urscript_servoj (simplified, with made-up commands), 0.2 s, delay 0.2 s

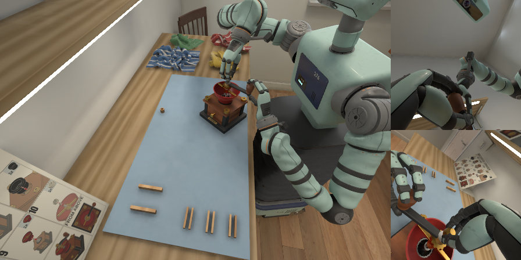R joints 97 51 -46 124 110 -102 87, 426 -14 214, 1 5 -100, 77 64 5, 9, tips 16 27 104, 21 49 105, 5 49 105. L joints 15 33 -15 139 134 -23 -66, 361 48 202, 30 -95 -8, -7 6 -100, 34, tips 13 -13 104, 20 -58 105, 5 -63 106. Torso joints 182. Camera 598 555 594, -6 -65 -76, -100 9 0
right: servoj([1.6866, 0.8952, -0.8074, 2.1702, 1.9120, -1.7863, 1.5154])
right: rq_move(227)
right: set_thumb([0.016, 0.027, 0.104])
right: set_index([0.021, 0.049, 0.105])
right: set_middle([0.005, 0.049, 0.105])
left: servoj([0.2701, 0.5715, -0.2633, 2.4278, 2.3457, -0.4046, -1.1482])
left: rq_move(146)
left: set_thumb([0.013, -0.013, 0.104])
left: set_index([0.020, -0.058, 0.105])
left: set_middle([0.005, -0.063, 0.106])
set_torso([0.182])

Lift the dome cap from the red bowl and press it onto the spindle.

right: servoj([1.6850, 0.8963, -0.8069, 2.1710, 1.9112, -1.7857, 1.5140])
right: rq_move(255)
right: set_thumb([0.019, 0.055, 0.091])
right: set_index([0.017, 0.034, 0.098])
right: set_middle([0.005, 0.036, 0.098])
left: servoj([0.2699, 0.5707, -0.2631, 2.4279, 2.3459, -0.4050, -1.1487])
left: rq_move(193)
left: set_thumb([0.012, -0.026, 0.103])
left: set_index([0.020, -0.054, 0.104])
left: set_middle([0.004, -0.056, 0.104])
